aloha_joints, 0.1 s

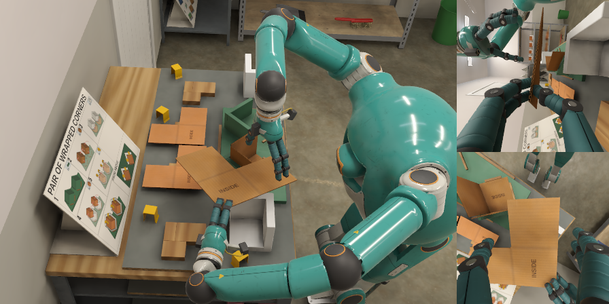R joints 144 39 -85 88 -56 91 144, 422 43 282, -4 0 -100, -43 90 2, 126, tips 0 -73 146, 12 72 147, -12 72 147. L joints 107 63 -104 59 20 95 68, 543 152 229, -35 -94 0, 0 0 -100, 0, tips 0 6 144, 12 -7 146, -12 -7 146. Torso joints 407. Base. Camera 687 930 1228, -13 -69 -71, -99 15 4
[1.870, 1.095, -1.807, 1.034, 0.341, 1.663, 1.187, 0.00, 0.000, 0.006, 0.144, 0.012, -0.007, 0.146, -0.012, -0.007, 0.146, 2.508, 0.678, -1.480, 1.531, -0.969, 1.594, 2.505, 1.00, 0.000, -0.073, 0.146, 0.012, 0.072, 0.147, -0.012, 0.072, 0.147, 0.407, 0.000, 0.000, 0.000]

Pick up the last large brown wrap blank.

[1.870, 1.095, -1.807, 1.035, 0.341, 1.663, 1.187, 0.00, 0.000, -0.023, 0.124, 0.012, 0.018, 0.132, -0.012, 0.017, 0.133, 2.515, 0.676, -1.477, 1.521, -0.963, 1.606, 2.502, 1.00, 0.000, -0.074, 0.146, 0.012, 0.073, 0.146, -0.012, 0.073, 0.146, 0.407, 0.000, 0.000, 0.000]
